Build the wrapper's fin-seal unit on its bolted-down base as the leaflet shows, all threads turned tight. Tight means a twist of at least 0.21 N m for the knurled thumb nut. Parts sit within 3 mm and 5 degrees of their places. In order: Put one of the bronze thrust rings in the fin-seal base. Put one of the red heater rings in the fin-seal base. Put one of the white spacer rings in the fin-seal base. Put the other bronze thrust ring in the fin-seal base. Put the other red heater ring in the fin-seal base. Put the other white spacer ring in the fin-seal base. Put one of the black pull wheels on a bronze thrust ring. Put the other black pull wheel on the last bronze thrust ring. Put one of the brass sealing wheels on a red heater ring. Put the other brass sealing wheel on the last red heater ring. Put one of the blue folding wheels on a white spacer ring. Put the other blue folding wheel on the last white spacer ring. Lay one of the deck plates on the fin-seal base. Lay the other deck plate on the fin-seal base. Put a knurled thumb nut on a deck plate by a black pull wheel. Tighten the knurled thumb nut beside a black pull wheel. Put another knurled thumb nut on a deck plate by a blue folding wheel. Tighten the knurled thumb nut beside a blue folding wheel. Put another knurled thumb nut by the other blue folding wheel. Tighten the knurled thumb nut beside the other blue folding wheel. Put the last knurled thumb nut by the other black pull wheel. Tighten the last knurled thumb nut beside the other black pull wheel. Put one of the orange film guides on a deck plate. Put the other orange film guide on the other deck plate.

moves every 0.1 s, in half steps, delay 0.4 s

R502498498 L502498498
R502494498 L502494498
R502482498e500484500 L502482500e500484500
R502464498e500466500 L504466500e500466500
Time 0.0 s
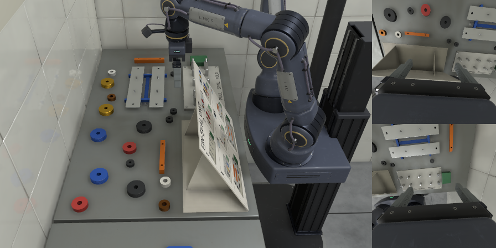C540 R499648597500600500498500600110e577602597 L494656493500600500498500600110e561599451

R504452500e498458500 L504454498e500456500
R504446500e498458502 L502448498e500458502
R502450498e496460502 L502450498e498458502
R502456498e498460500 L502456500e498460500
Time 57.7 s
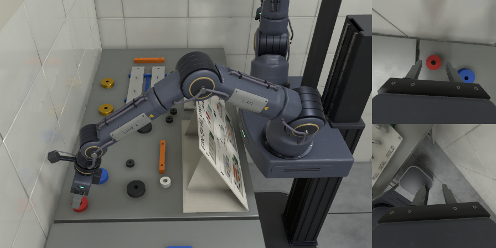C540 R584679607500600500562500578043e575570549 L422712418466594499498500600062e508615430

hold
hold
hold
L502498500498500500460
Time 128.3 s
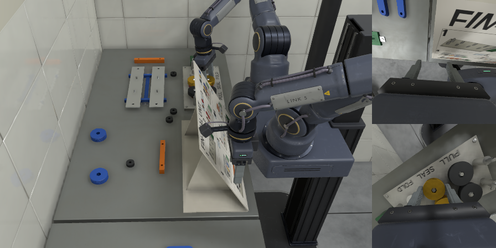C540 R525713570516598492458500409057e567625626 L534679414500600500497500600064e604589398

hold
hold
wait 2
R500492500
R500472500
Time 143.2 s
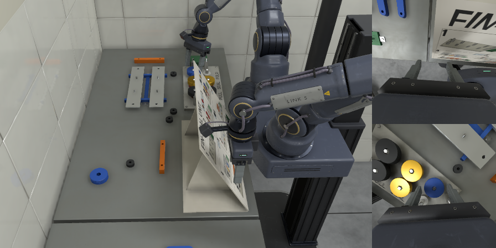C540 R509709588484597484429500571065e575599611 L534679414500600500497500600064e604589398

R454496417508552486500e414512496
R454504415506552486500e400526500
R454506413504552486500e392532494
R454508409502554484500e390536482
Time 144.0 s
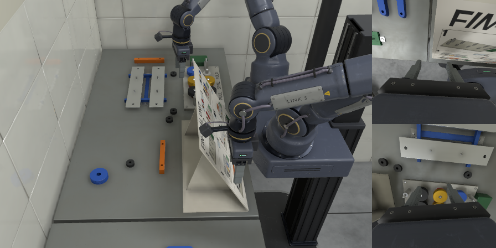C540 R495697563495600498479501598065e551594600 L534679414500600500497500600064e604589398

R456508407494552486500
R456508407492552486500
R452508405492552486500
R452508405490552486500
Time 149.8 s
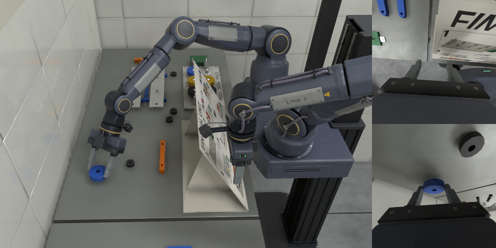C540 R432714445471579446588500452056e498636529 L534679414500600500497500600064e604589398

R562484589500474498500
R562490591500474498500
R562490591500474500500
R564492593500474500500
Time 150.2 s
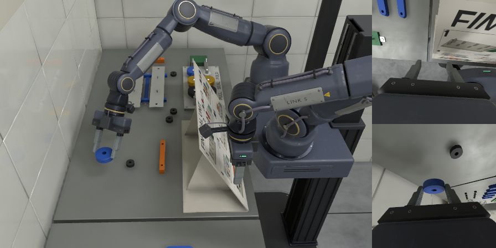C540 R439702455477579443593501463056e499625543 L534679414500600500497500600064e604589398

R564494591500472498500e530504595
R564494593500472498500e534510595
R562494591498474498500
R562492593498474500500
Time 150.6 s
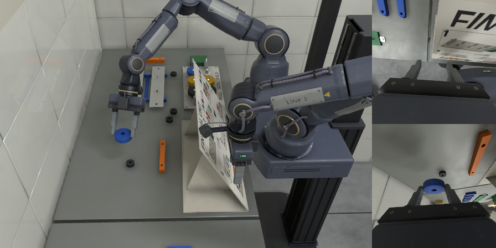C540 R450700472487579440598501479056e503620565 L534679414500600500497500600064e604589398

R562492591500474500500
R562492593500474498500
R562494591500474498500e549504561
R562494593500472500500e553504559
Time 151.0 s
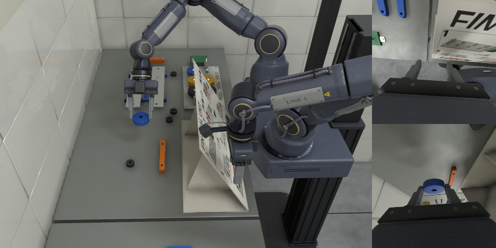C540 R464698494500579439600501501056e511621585 L534679414500600500497500600064e604589398

R562494591500474500500e555500551
R562492591500474498500e557496545
R564492593500472498500e557496541
R562492595500472498500e557492535
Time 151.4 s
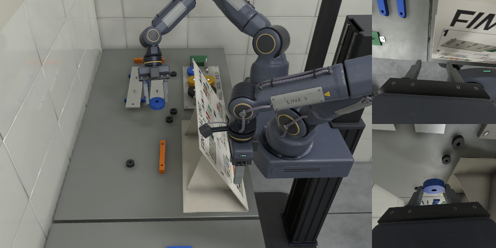C540 R477697514512579440598501519056e522620600 L534679414500600500497500600064e604589398

R562494593500474500500e559490531
R562494595500474500500e559490527
R564492595500474498500e556490521
R562492595500474498500e554488517
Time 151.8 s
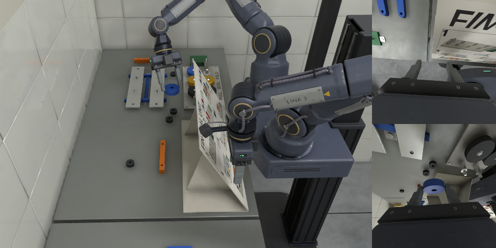C540 R490695533523579443592501538056e535619610 L534679414500600500497500600064e604589398

R560494593500474500500e552488513
R562496595500472500500e552488511
R562498595502472500500e548490509
R560504593502474498500e542494509
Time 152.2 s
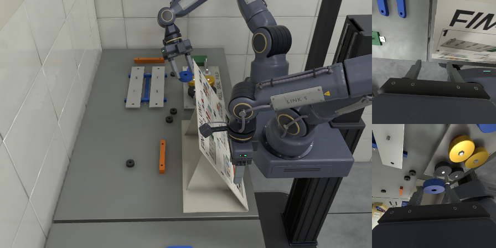C540 R503694554533579448584500555056e547616616 L534679414500600500497500600064e604589398

R556514585500476498500e536500509
R543530567500480500500e522514512
R529542545500484500500e506524514
R514544522e494528514
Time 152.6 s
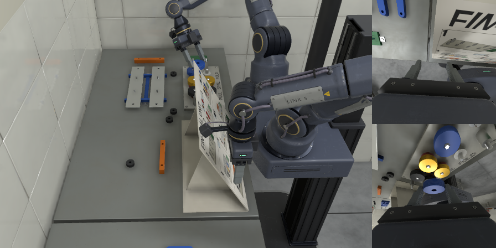C540 R516693574543579456571501570056e559613618 L534679414500600500497500600064e604589398

R504540506e490526512
R500524500e494516506
Re498506502
R502500498
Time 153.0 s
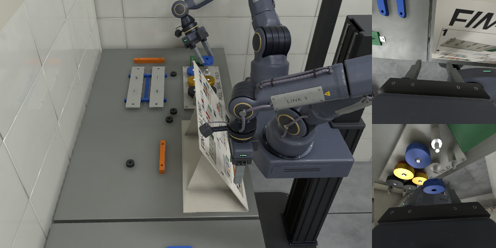C540 R525699588549579463560501580056e564616621 L534679414500600500497500600064e604589398

hold
hold
R502502500
R500508500
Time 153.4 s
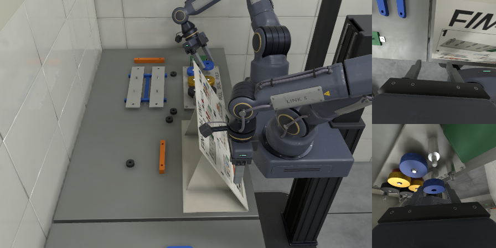C540 R525705589550579463559500581056e563619623 L534679414500600500497500600064e604589398

R500510498
R502510498
R502510500
R502510500
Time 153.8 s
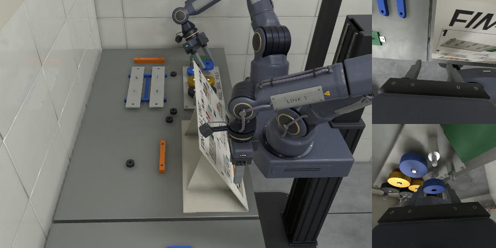C540 R525705589549579463559500581056e563619623 L534679414500600500497500600064e604589398

R502510500
R502510500
R502510500
R502510500
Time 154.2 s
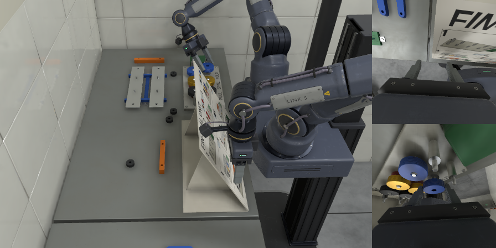C540 R525708589549579463559500581056e562621623 L534679414500600500497500600064e604589398

R502510500
R502510500
R502512500
R502498500
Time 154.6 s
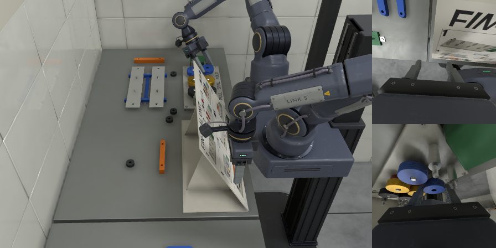C540 R525710589549579463559500581056e561623624 L534679414500600500497500600064e604589398

hold
R502498500498498500500
hold
hold
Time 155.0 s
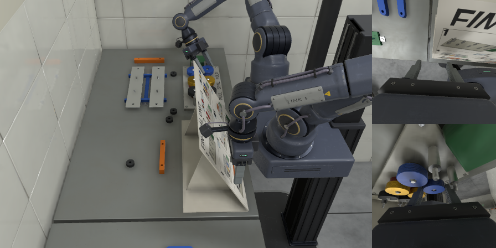C540 R525711589549579464560499580056e561623624 L534679414500600500497500600064e604589398

hold
R502498500
R500496500498498500500
R500498500
R500504500
R500510500
R500512500
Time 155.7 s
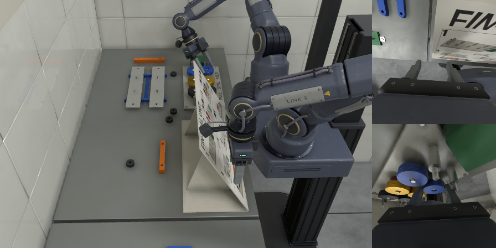C540 R525711589549579464560500580056e561622624 L534679414500600500497500600064e604589398

R500498500500500500500
R500498500496498500500
R500498500496498500500
hold
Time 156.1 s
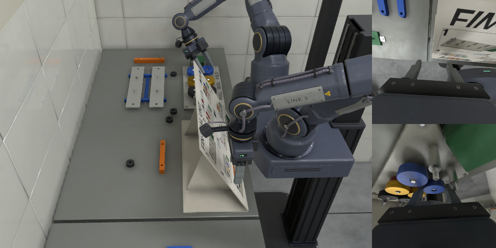C540 R525711589550579464560499580056e560623624 L534679414500600500497500600064e604589398

hold
hold
hold
R502500500
R502500498498500502500
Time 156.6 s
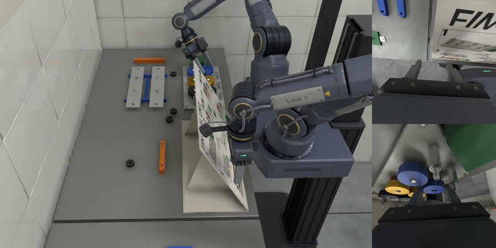C540 R525711589550579464559500581056e560622624 L534679414500600500497500600064e604589398

R502502498
R502508498
R502512498
R502512498
R502498500
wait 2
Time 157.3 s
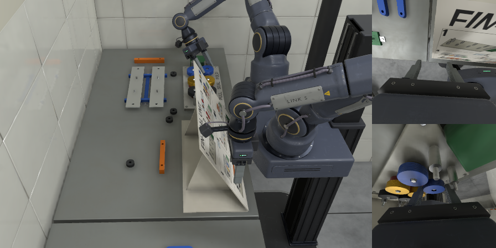C540 R525711589549579464559500580056e561622624 L534679414500600500497500600064e604589398

hold
hold
hold
hold
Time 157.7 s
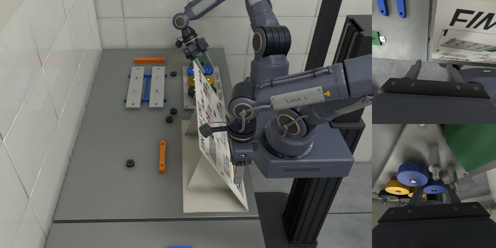C540 R525711589549579463560500580056e561622623 L534679414500600500497500600064e604589398

R502498500
R502500500498498498500
R502504500
R502508500
R502512500
R500498500500500500500
R500498500496498500500
R502498500496498500500
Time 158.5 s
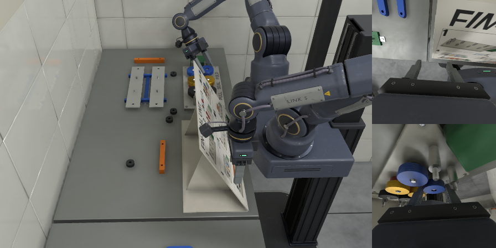C540 R525711589549579463560500580056e560622624 L534679414500600500497500600064e604589398

hold
hold
hold
R502490500
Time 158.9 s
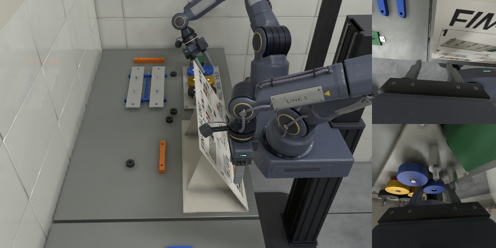C540 R525711589550578463559500581056e560622623 L534679414500600500497500600064e604589398

R502480500
R502474500
R502476498
R502484498
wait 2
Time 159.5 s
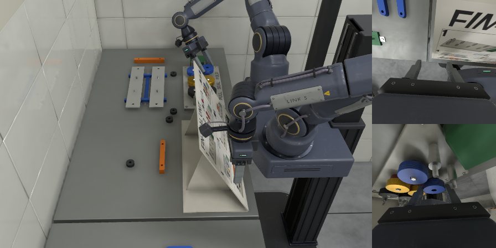C540 R525709589550579463559500581056e561621623 L534679414500600500497500600064e604589398

hold
hold
hold
R500500498
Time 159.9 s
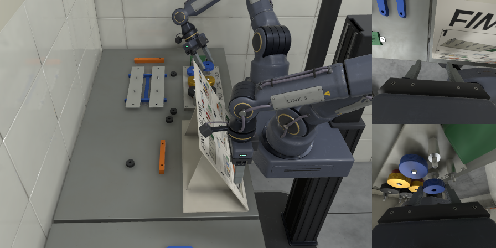C540 R525706589550578463559500581056e561618622 L534679414500600500497500600064e604589398

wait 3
R502498500498498500500
R500498500496498496500
R500500500
R502506500
R502510500
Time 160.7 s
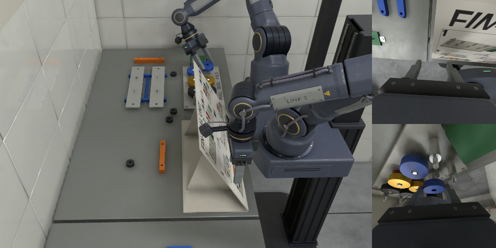C540 R525706589550578463559500581056e561618622 L534679414500600500497500600064e604589398

R502510500
R502510500
R500510498
R500510498
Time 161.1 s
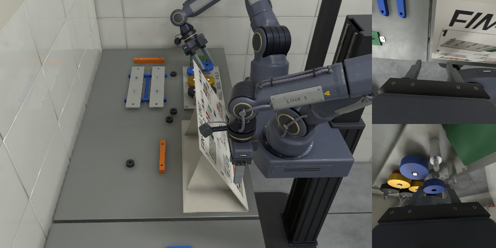C540 R525707589552577462558501581056e560620622 L534679414500600500497500600064e604589398

R502510500e500514506
R500510500
R500512500
R500498500500500500500
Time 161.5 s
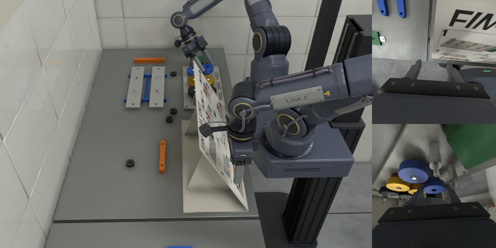C540 R525709589552577462558501581056e559622623 L534679414500600500497500600064e604589398

R500498500498498502500
hold
hold
R500498500498500500500
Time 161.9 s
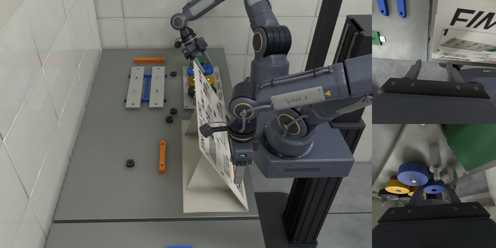C540 R525710589552577463559499581056e559623623 L534679414500600500497500600064e604588398

hold
hold
hold
hold
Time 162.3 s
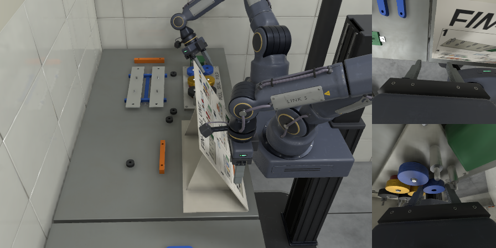C540 R525710589552577463558500581056e559623623 L534679414500600500497500600064e604589398

R500500502
R500504502
R500510502
R500514502
R500498500498500500500
R500498502496500502500
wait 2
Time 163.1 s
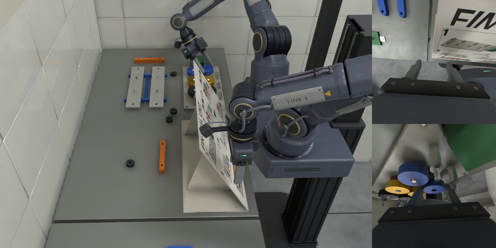C540 R525710589553577464559498581056e558623623 L534679414500600500497500600064e604588398

hold
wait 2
R502498502496500502500
hold
R502502502496500502500
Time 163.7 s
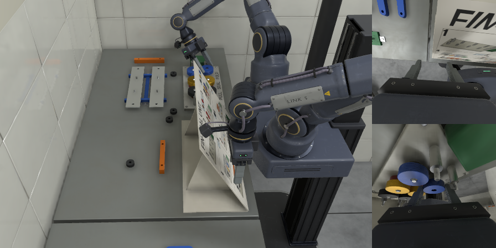C540 R525710589552577463559499581056e559623623 L534679414500600500497500600064e604589398

R502506502
R502512502
R502514502
R500498502498500500500
hold
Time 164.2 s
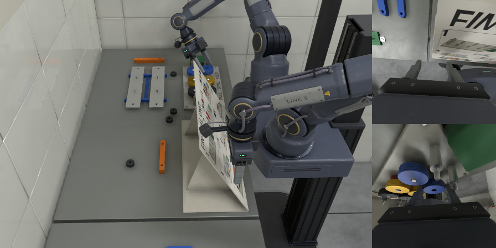C540 R525710589552577463558500581056e559622623 L534679414500600500497500600064e604589398

R502498502
hold
hold
hold
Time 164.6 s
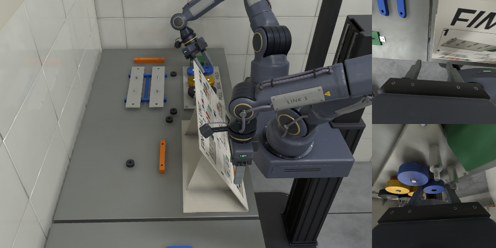C540 R525710589552577463559500581056e559622623 L534679414500600500497500600064e604589398

R502500502498500502500
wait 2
R500504504
R500508504
R500514502
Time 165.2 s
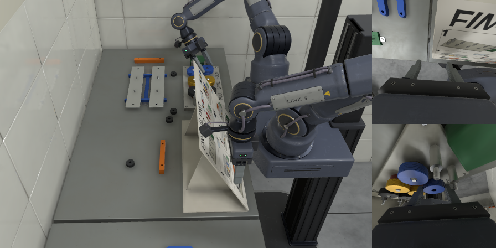C540 R525710589551577462559501581056e559622623 L534679414500600500497500600064e604589398

R502516502
R500498502
hold
hold
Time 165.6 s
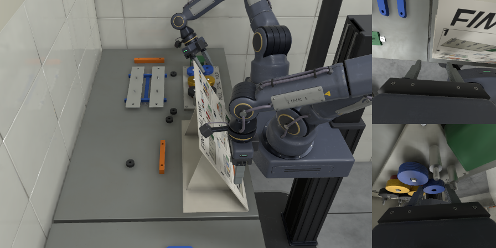C540 R525710589552577462559500581056e559622623 L534679414500600500497500600064e604588398

hold
hold
hold
R500492502
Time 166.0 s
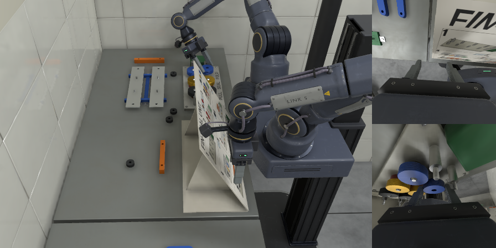C540 R525710589551577462559501581056e559622623 L534679414500600500497500600064e604589398

R500484502
R502478502
R502476502
R502484500
R502494498
hold
